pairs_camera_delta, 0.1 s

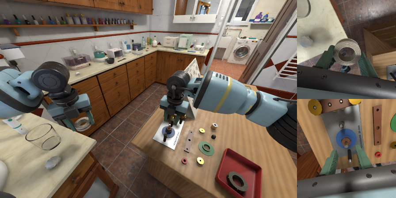R 109 104 486, 0 80 60, 87 30 -39, 43. L -267 103 405, 1 80 60, 86 -31 40, 56. Base. Head 9 37. Camera 488, 0 -80 -60

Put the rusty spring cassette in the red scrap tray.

R: position x=+0 y=+6 z=+5 rotation rx=+0.1 ry=+0.0 rz=+0.0 grip=-14 | L: position x=+0 y=+0 z=+0 grip=-8 | base forward=+0 left=+0 turn_left=+0.0
